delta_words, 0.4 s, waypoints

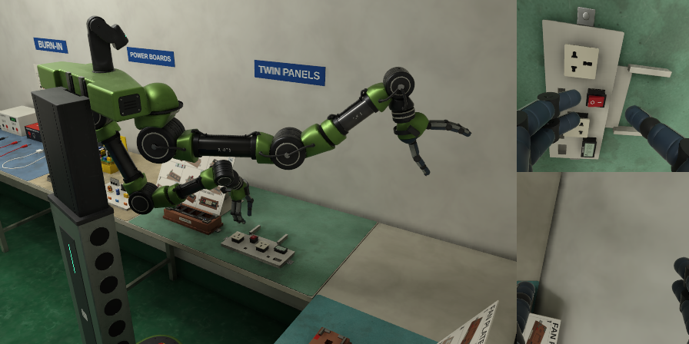R 499 465 1159, 81 58 -11, 58 -81 -8, 126, tips 0 -75 146, 12 73 146, -12 74 147. L -74 893 1579, 15 99 -2, 52 -6 85, 42, tips 0 30 146, 12 -29 147, -12 -29 146. Base. Camera 1831, -1 41 91, 100 2 0

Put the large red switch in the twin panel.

R right 0i500500500m500500500 L right 34 down 44 near 24 cw 3 tipleft 9 close 1i500500500m500501501 B500500500
